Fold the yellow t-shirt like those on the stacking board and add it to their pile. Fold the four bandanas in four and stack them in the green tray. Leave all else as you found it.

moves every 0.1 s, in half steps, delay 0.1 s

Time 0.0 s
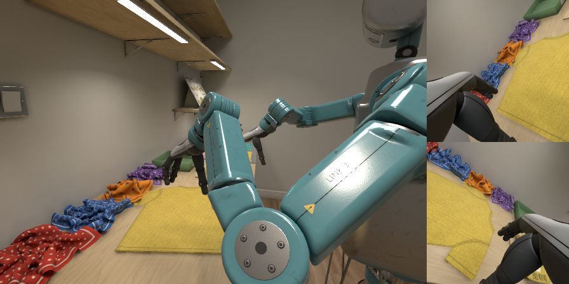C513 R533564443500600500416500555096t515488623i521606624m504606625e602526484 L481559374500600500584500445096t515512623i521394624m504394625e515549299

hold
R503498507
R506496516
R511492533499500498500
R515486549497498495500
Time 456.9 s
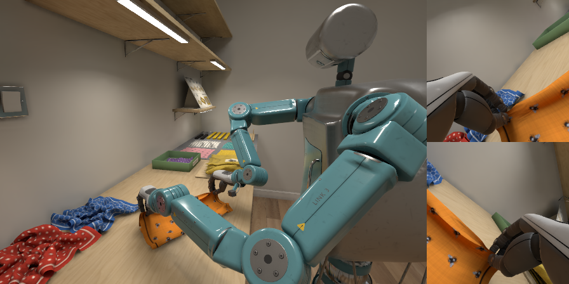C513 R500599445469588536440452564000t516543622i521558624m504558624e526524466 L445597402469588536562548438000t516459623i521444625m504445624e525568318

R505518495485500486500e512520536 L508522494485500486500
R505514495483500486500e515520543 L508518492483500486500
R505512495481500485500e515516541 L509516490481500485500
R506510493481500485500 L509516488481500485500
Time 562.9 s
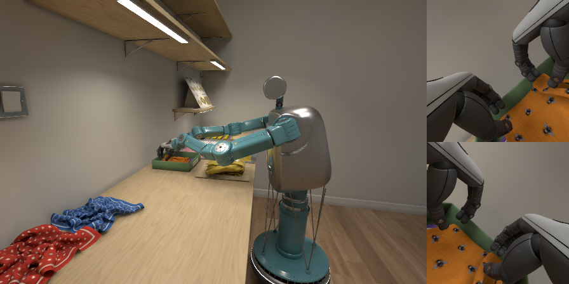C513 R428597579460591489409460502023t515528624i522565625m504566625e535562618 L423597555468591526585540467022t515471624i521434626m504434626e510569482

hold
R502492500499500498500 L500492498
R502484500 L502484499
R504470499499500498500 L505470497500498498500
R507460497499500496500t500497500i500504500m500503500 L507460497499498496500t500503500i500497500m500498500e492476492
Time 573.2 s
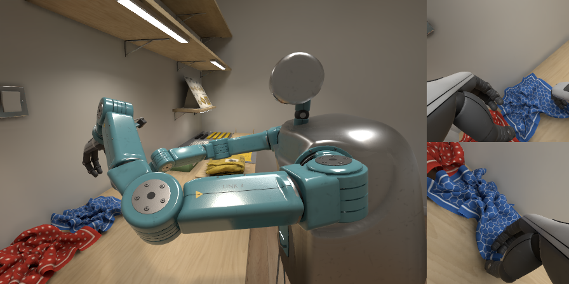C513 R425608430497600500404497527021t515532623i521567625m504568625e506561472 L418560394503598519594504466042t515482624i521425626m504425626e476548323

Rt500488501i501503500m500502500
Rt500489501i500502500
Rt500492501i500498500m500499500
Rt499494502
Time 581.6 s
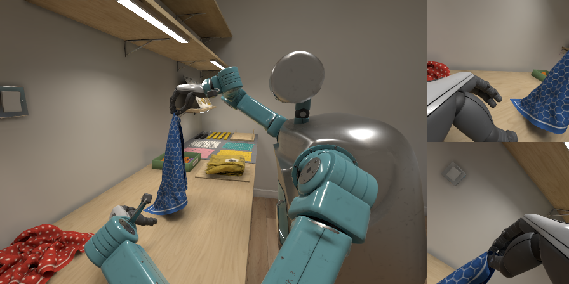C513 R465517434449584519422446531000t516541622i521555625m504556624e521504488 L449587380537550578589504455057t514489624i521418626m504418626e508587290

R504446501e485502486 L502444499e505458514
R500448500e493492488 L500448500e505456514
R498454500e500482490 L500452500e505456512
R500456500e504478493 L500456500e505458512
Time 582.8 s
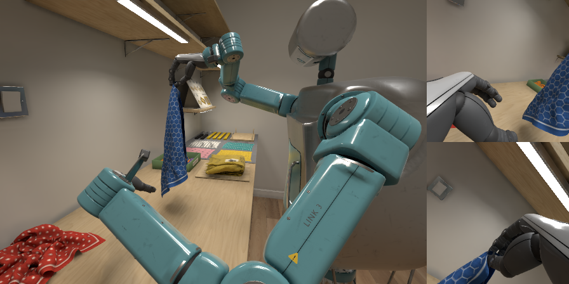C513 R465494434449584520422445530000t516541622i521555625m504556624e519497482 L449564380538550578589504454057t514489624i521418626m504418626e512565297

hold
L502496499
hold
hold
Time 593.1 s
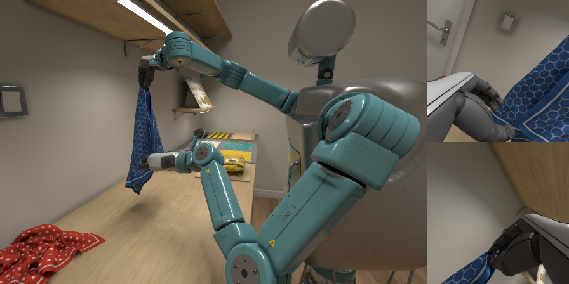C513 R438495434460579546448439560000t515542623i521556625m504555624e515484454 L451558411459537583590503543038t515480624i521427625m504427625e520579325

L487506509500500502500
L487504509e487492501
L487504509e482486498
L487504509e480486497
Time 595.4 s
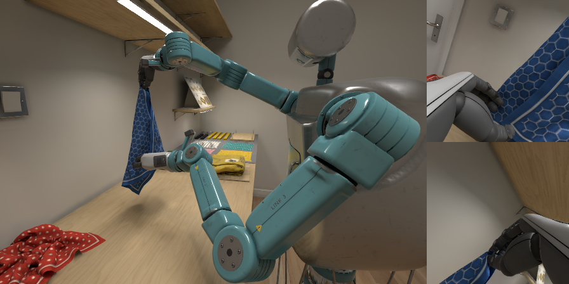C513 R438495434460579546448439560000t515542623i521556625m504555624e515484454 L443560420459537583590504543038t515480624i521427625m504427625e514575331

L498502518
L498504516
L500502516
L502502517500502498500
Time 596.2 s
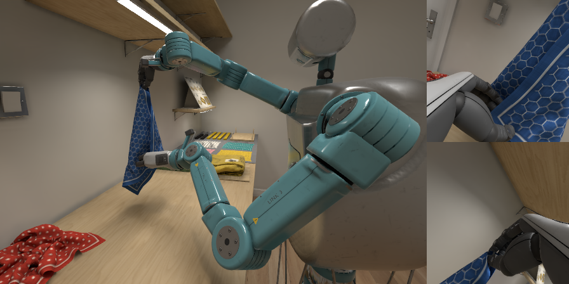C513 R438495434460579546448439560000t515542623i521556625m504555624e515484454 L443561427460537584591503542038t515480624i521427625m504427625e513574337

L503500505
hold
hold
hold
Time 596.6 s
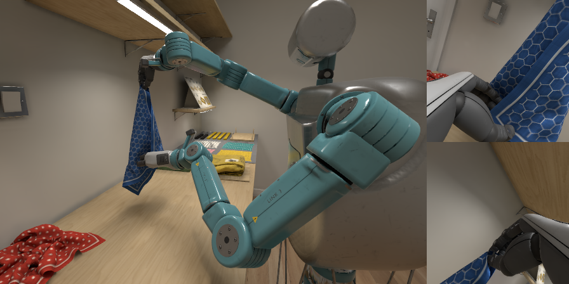C513 R438495434460579546448439560000t515542623i521556625m504555624e515484454 L444561428460537584591503542038t515480624i521427625m504427625e513574338

hold
hold
hold
hold
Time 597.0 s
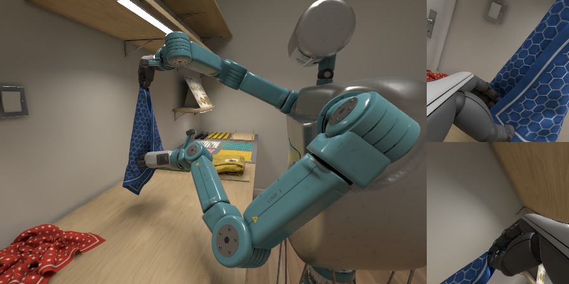C513 R438495434460579546448439560000t515542623i521556625m504555624e515484454 L444561428460537584591503542038t515480624i521427625m504427625e513574338

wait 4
Lt500499500i500501500m500501500
Li501500500m500501500
Lt500495500i500503500m500502500
Lt500497500m500503500
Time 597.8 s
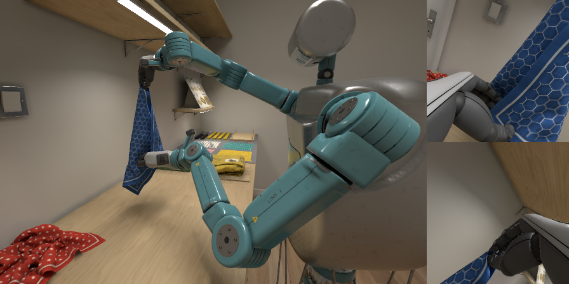C513 R438495434460579546448439560000t515542623i521556625m504555624e515484454 L444561428460537584591503542037t515479624i521427625m504428625e513574338

Li500502500m500501500
Lt500493499i500505499m500503499
Lt501488498i500508499m500504499
hold
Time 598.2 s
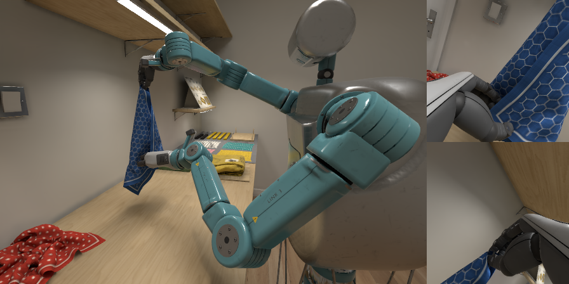C513 R438495434460579546448439560000t515542623i521556625m504555624e515484454 L444561428460537584591503542027t515473624i521432625m504431625e513574338

Lt501491498i500506499m500504499
Lt500494499i500504499m500504500
Li500504499m500504500
Lt500497499m500504500
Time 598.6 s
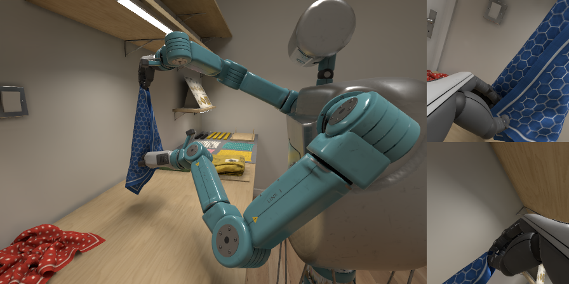C513 R438495434460579546448439560000t515542623i521556625m504555624e515484454 L444561428460537584591503542010t516462622i521439624m504436624e513574338

Lt500497499i500503499m500504499
Li500503500
Lt500498500m500502500
Lt500498500
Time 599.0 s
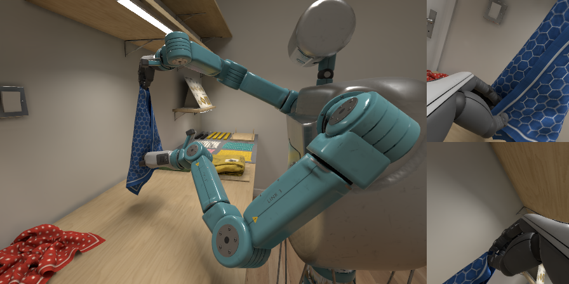C513 R438495434460579546448439560000t515542623i521556625m504555624e515484454 L444561428460537584591503542003t517459621i521443623m504440623e513574338

Lt500498500i500502500m500502500
Lt500497500m500502500
Li500503500m500502500
Lt500496499m500502500
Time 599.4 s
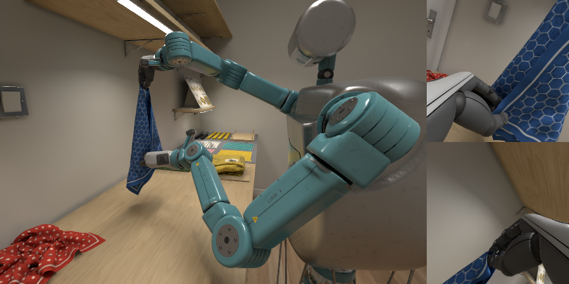C513 R438495434460579546448439560000t515542623i521556625m504555624e515484454 L444561428460537584591503542000t517458621i521444624m504442624e513574338

Li499504499m500503500
Lt500495499
Li499504499
Li500505498m500502499
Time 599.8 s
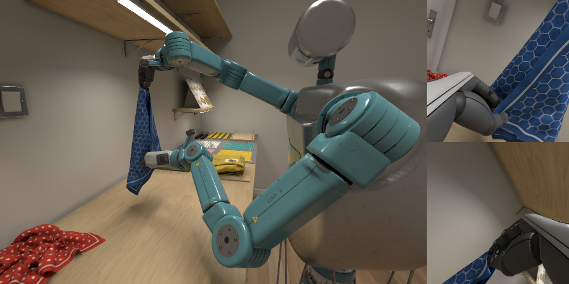C513 R438495434460579546448439560000t515542623i521556625m504555624e515484454 L444561428460537584591503542000t516458622i520444624m504444624e513574338

Lt500494498i500506498
R502500500 L499498496498500500500m500503499
R503502503 L501496488496504499500
R507506506499500498500 L503492478494508499500
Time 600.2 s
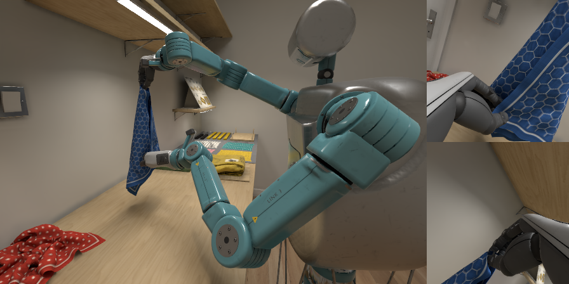C513 R438495434460579546448439560000t515542623i521556625m504555624e515484454 L444561427460538583591503542000t516458622i521444624m504444624e513574337

R512510509497500497500 L508488467490512498500
R516510510497502497500 L510484459488514499500
R518510510495502495500e506494518 L510484457488516499500
R518512512e508492520 L510484457486516497500
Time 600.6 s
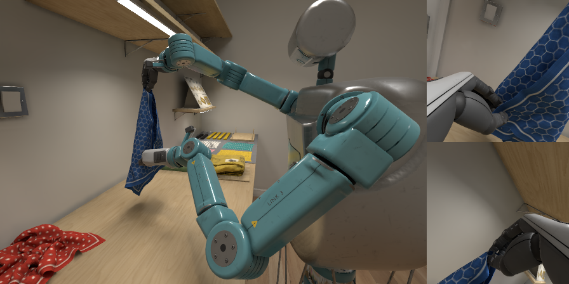C513 R441497436462581545447441562000t515542623i521556625m504555624e515484457 L446558420468544584594505533000t516458622i521444624m504445624e510572330

R518512512497500497500e509488521 L510484457486518497500
R516512512495500495500e508494520 L510484457488518497500
R516510510495500495500e508492518 L508484457488516497500
R514510510497500495500e508492516 L507484461488514497500
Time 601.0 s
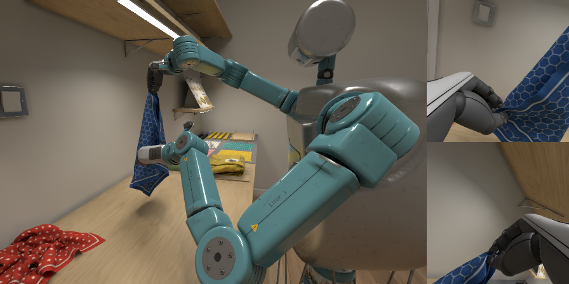C513 R444500438464584542446445563000t515542623i521556625m504555624e517482461 L448555411479552583598506521000t516458622i521444624m504445624e507568318

R510508509497500497500e509492514 L507488471490512498500
R507506506e506492508 L504494482494508499500
L502498492
L500498498
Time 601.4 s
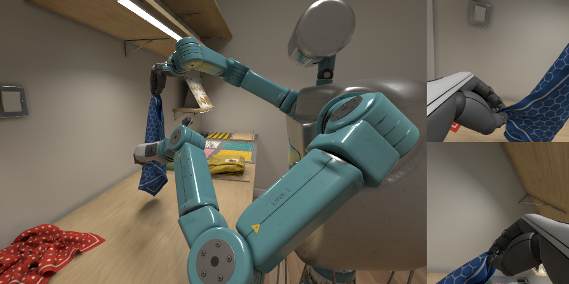C513 R446501440466585540445447564000t515542623i521556625m504555624e519481464 L450554406486557581599505514000t516458622i521444624m504445624e504563310

R500500500
hold
hold
hold
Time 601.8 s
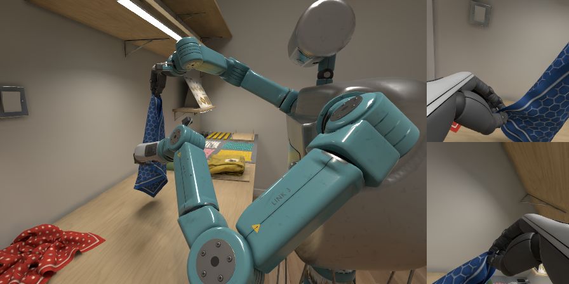C513 R447501440466585540445447564000t515542623i521556625m504555624e519480464 L450553406486557581599505514000t516458622i521444624m504445624e504563310

hold
hold
hold
hold
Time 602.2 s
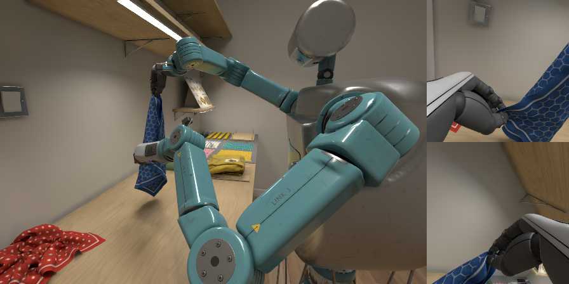C513 R447501440466585540445447564000t515542623i521556625m504555624e519480464 L450553406486557581599505514000t516458622i521444624m504445624e504563310

hold
hold
hold
hold
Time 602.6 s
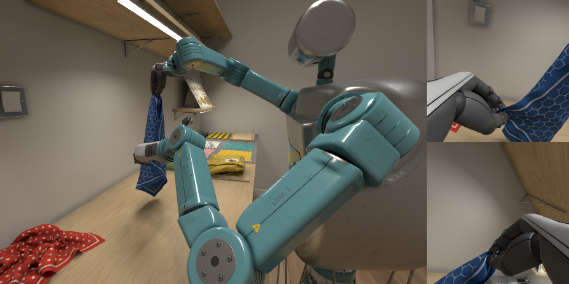C513 R447501440466585540445447564000t515542623i521556625m504555624e519480464 L450553406486557581599505514000t516458622i521444624m504445624e504563310

hold
hold
hold
hold
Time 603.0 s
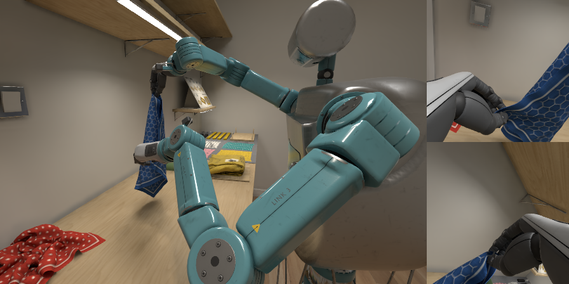C513 R447501440466585540445447564000t515542623i521556625m504555624e519480464 L450553406486557581599505514000t516458622i521444624m504445624e504563310

hold
hold
hold
hold
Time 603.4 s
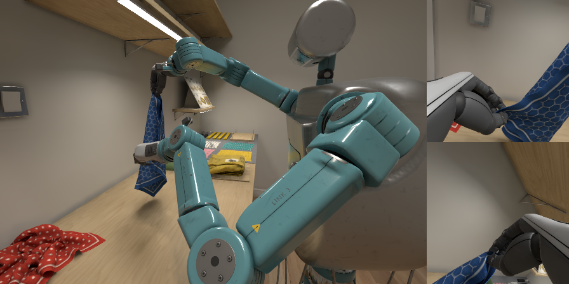C513 R447501440466585540445447564000t515542623i521556625m504555624e519480464 L450553406486557581599505514000t516458622i521444624m504445624e504563310

hold
hold
R501502502 L498496500498502501500
R505506505e505490503 L495492497496506501500
R508510508499500498500e508488508 L491486496491508502500
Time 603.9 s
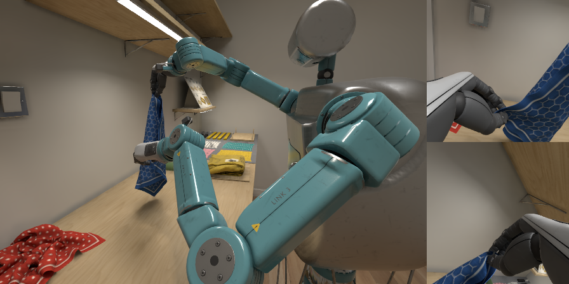C513 R447501440466585540445447564000t515542623i521556625m504555624e519480464 L450553406486558580599506513000t516458622i521444624m504445624e504563310

R512510509497500497500e509490513 L487480493487510503500
R514516511495500497500e514486518 L485474492485514505500
R515518516e516484518 L481472491482518506500
R519518515497500497500e516486520 L479470493480518508500
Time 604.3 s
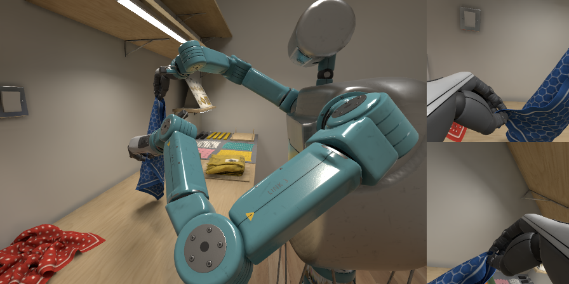C513 R449504442467586538444449566000t515542623i521556625m504555624e521478467 L447549404491565575600509504000t516458622i521444624m504445624e500557309

R519518515495500495500e512492519 L481470495480518506500
R517518514e512492519 L480470497480518506500
R517518514495500497500e512494519 L480474497480518506500
R517518514495500497500e512492517 L480474499482516508500
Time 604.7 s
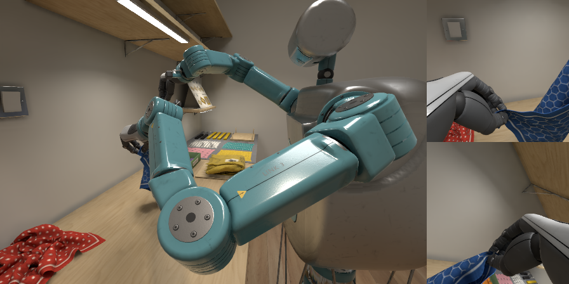C513 R453508445469588536443452567000t515542623i521555625m504555624e524476471 L443543403498575566598513489000t516458622i521444624m504445624e495547308

R517518514495500495500e513492515 L481474502482516506500
R518518512e513490513 L483474504480518506500
R518518512497500497500e511496515 L482476506480518506500
R516516512495500497500e513494515 L484478508481516510500
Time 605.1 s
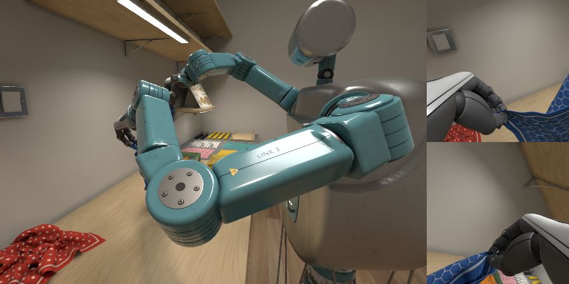C513 R457512448471590534441456568000t515542623i521555625m504555624e526474474 L439538403502584555596515474000t516458622i521444624m504445624e490538311

R516516510495500497500e513492513 L483478510485516513500
R518516510497500495500e512492511 L485478513486516515500
R518516510497500495500e512494511 L483480512486516515500
R516518510495500497500e509498513 L482482514486516515500
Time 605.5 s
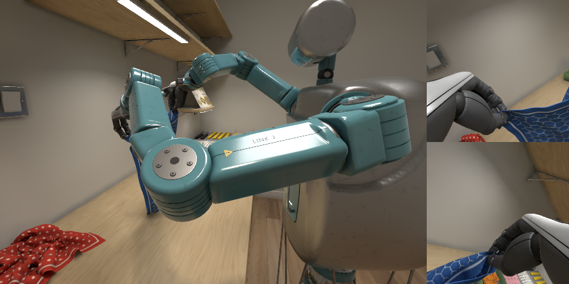C513 R461516450474591531440459569000t515542623i521555625m504555624e529473477 L436534405500589545590520462000t516458622i521444624m504445624e487532315

R516516510495502497500 L482480514488516518500
R518516510 L480480516488516518500
R519516509497500497500 L480482516488516518500
R517516508497500495500 L477482517488516518500
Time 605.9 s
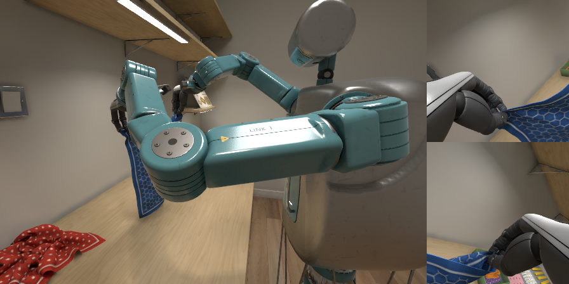C513 R464519452476593529440463571000t515542623i521555625m504555624e531473480 L431530407494593536582526449000t516458622i521444624m504445624e486527320

R517516508495500495500 L477484517488516518500
R517516508 L477486517486516515500
R517516508497500497500 L477486517488516516500
R515514506497500497500 L479488518488514516500
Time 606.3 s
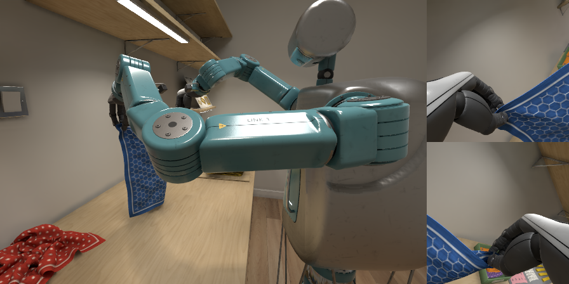C513 R468523454478594526439466571000t515542623i521555625m504555624e532474484 L426527411486595528572529437000t516458622i521444624m504445624e485522326

R511510505497500497500 L481490512490512514500
R510506502 L485492511494510509500
R506506501499500498500 L490494506497506505500
R504504501 L495498503497502503500
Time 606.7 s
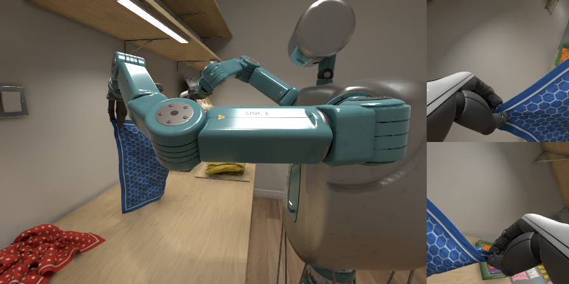C513 R470525454480595524438468572000t516542623i521555625m504554624e533475486 L423525413481595524564531430000t516458622i521444624m504445624e484518331

hold
hold
hold
hold
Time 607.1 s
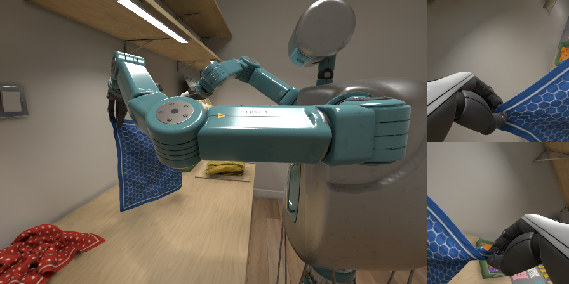C513 R470525454480595524438469572000t516542623i521555625m504554624e533475487 L422525413480595523563531429000t516458622i521444624m504445624e484517331

L500500500
hold
hold
hold
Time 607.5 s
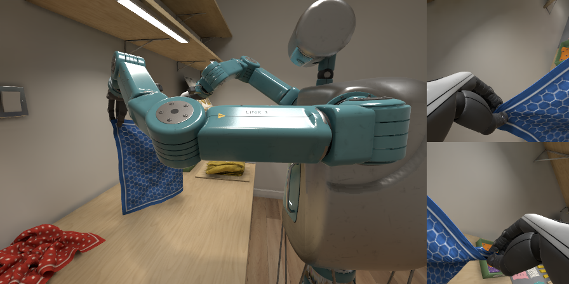C513 R470525455480595524438469572000t516542623i521555625m504554624e533475487 L422525413480595523563531429000t516458622i521444624m504445624e484517331

hold
hold
hold
hold
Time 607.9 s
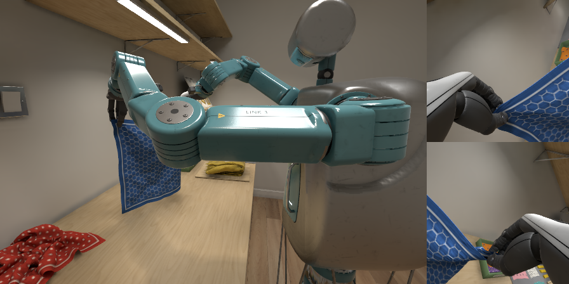C513 R470525455480595524438469572000t516542623i521555625m504554624e533475487 L422525413480595523563531429000t516458622i521444624m504445624e484517331

hold
hold
hold
hold
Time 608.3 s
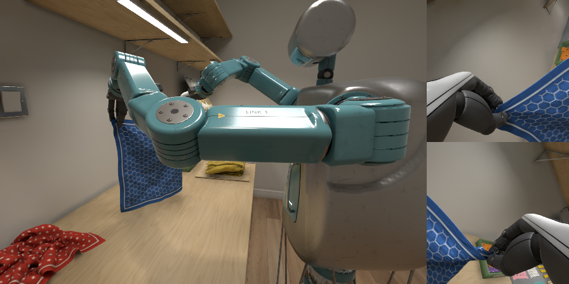C513 R470525455480595524438469572000t516542623i521555625m504554624e533475487 L422525413480595523563531429000t516458622i521444624m504445624e484517331

hold
hold
hold
hold
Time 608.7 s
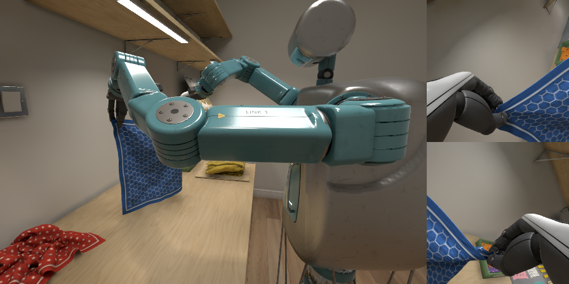C513 R470525455480595524438469572000t516542623i521555625m504554624e533475487 L422525413480595523563531429000t516458622i521444624m504445624e484517331

hold
hold
hold
hold
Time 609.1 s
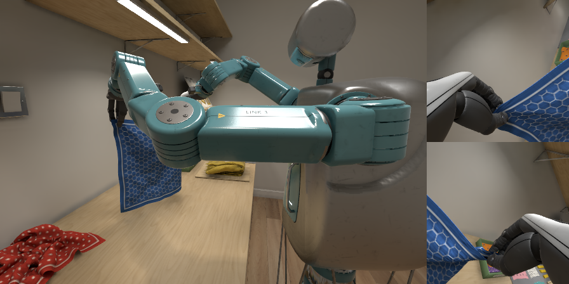C513 R470525455480595524438469572000t516542623i521555625m504554624e533475487 L422525413480595523563531429000t516458622i521444624m504445624e484517331

hold
hold
hold
hold
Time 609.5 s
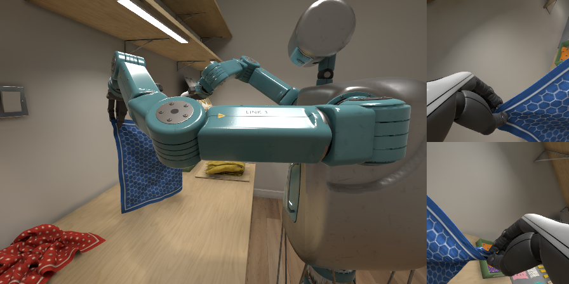C513 R470525455480595524438469572000t516542623i521555625m504554624e533475487 L422525413480595523563531429000t516458622i521444624m504445624e484517331

hold
hold
hold
hold
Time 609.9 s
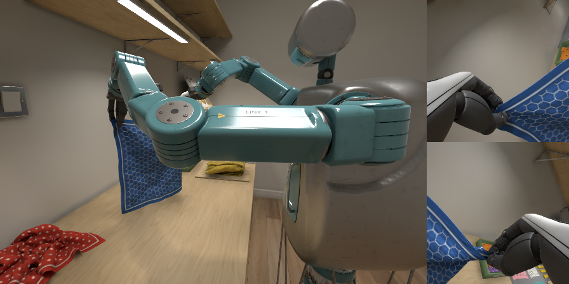C513 R470525455480595524438469572000t516542623i521555625m504554624e533475487 L422525413480595523563531429000t516458622i521444624m504445624e484517331

hold
hold
hold
hold
R499504496497498503500 L502494499
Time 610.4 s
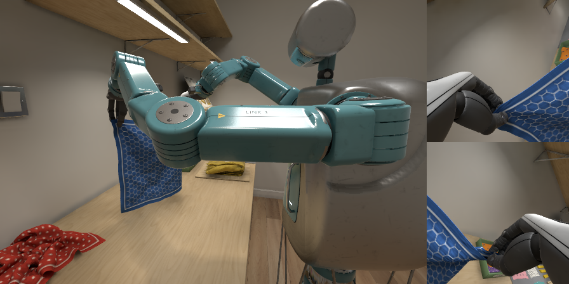C513 R470525455480595524438469572000t516542623i521555625m504554624e533475487 L422525413480595523563531429000t516458622i521444624m504445624e484517331

R498510491493496504500 L504486499501500502500
R497520487488496507500 L509474498505500503500
R494528480483494510500 L513466497507498506500
R494534474478490513500 L517460496507498506500
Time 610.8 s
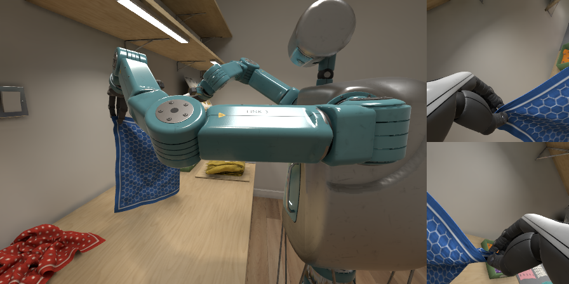C513 R470528452476595517438471573000t516542623i521555625m504554624e533477488 L423521413478594525563533430000t516458622i521444624m504445624e484517330

R492538471475490517500e501522521 L519456496508498508500
R492540473474490516500 L521454497508498508500i500506498
R492538473474488516500 L523456497508498508500e501488480
R491536477474488516500 L523460497508498508500
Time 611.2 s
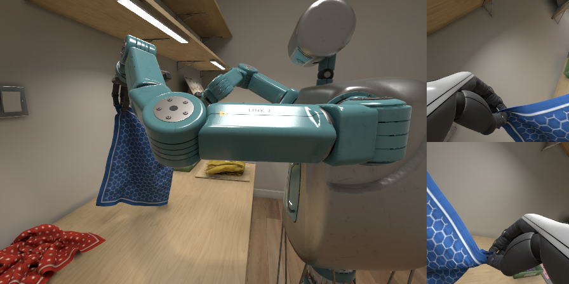C513 R468536446465594498435477573000t516542623i521555625m504554624e533482492 L427512413472591530562541433000t516458622i521444624m504445624e484516327

R491534479474488516500 L523464499508498508500
R490532481474488516500 L523468499509500506500
R490532483474488514500 L523470499507500506500
R489530485474486514500 L524470502505500505500
